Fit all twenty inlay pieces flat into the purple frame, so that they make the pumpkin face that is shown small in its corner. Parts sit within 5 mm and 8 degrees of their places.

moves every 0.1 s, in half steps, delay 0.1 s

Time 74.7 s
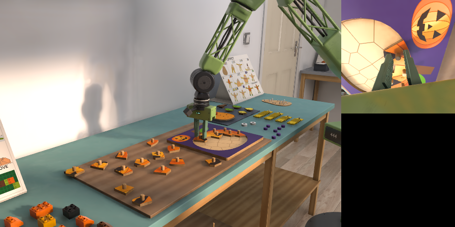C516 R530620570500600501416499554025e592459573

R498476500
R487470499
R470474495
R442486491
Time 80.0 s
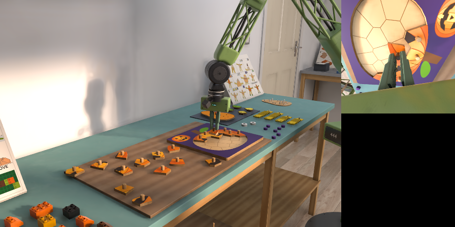C516 R550611570499600500406499533011e608446574

R601500510500492498500
R590500508500492500500
R567502507502494500500
R545506506502496498500
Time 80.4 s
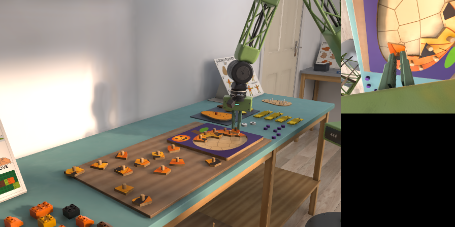C516 R569611571499600500404499528011e614441574

R521516503
R506524501
R502526500
R500518500
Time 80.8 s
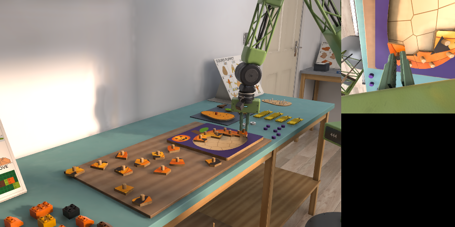C516 R575615572500600500403500526011e612443574

R500510500
hold
hold
hold
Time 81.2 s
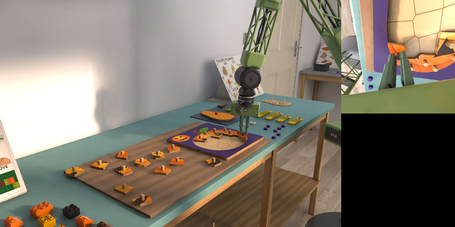C516 R575617572500600500403500526011e611444574

hold
R500502500
R500506500
R500510500
R500510500
R500508502
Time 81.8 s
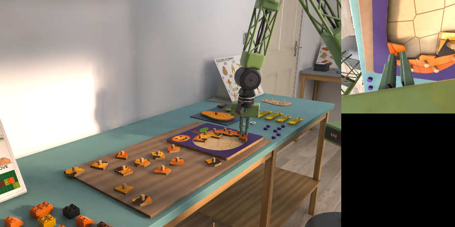C516 R575618572500600500403500526011e609444574

R502506502
R504504501
R502502502
hold
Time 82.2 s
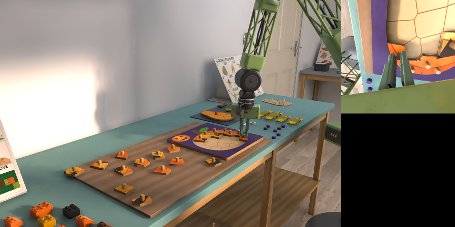C516 R576620572500600500403500526011e608445574

hold
R500502500500500500514
hold
hold
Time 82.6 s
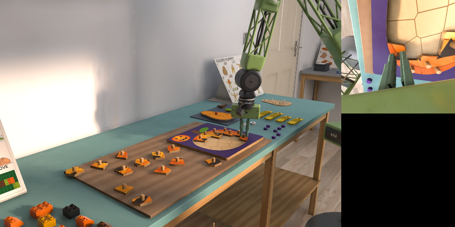C516 R576620572500600500403500526011e608445574

hold
R500498500
R500488500
R498478500
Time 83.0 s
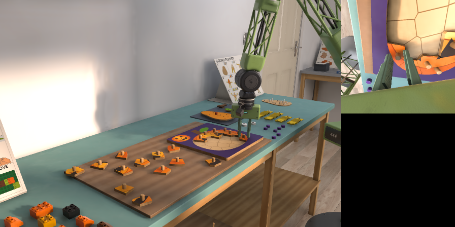C516 R576619572500600500403500526025e609445574

R491472498
R478474493
R455484484500498500500
R433494476
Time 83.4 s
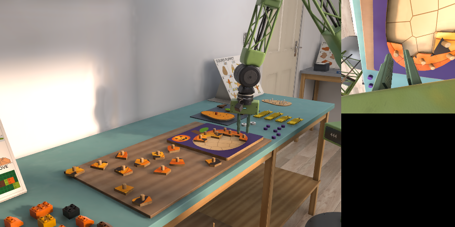C516 R573614572500600500403500526025e613442574

R415500470500496500500
R404500467
R399500464500496500500
R399502464500496500500
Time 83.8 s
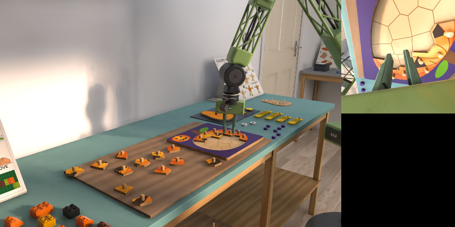C516 R556613566500600500403500524025e607447570

R397500464498496502500
R398500466498496502500
R400500465500496502500
R399502464500496500500
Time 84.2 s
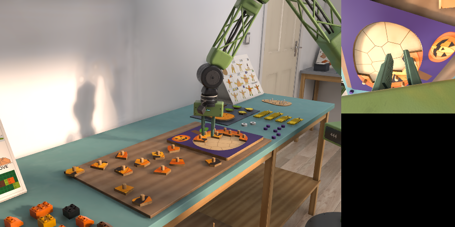C516 R531613557500600500402500520025e595457565

R399500464500496500500
R402500467498496502500
R418502472
R435504478500498502500
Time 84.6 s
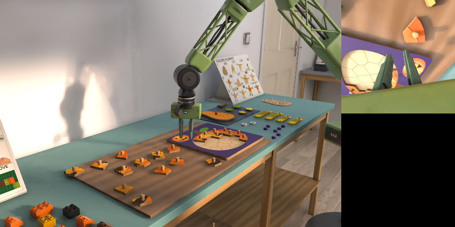C516 R509613549500600500402500517025e586467561

R460504487
R480506492
hold
hold
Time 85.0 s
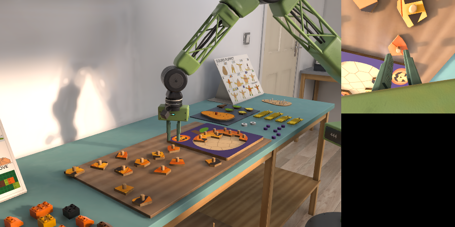C516 R502614547500600500401500517025e583470560

hold
R498500500
R498502500
R500510500
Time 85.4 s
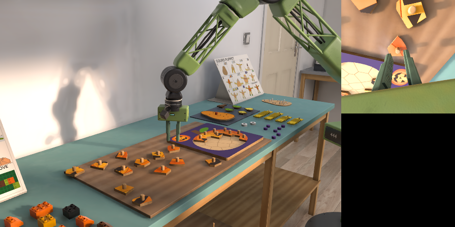C516 R501614546500600500401500517025e583470560

R502520500
R500526500
R500524500
R500518500
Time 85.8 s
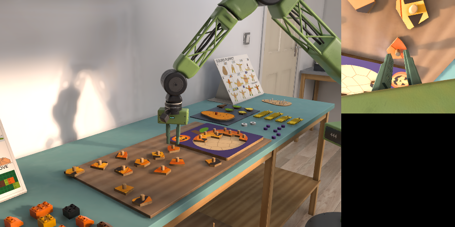C516 R501618546500600500401500517025e581472559

R500512498
hold
hold
R500498502500500500484
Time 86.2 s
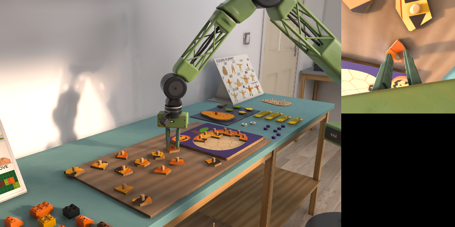C516 R501621546500600500401500517025e580474559

hold
R500500500
hold
hold
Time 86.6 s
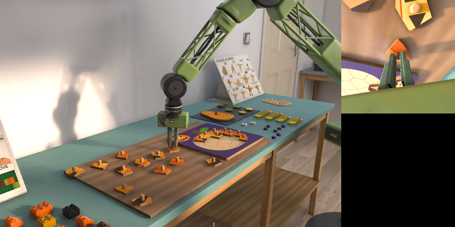C516 R501621546500600500401500517011e580474559

R500500500500500500497
hold
hold
R500488500
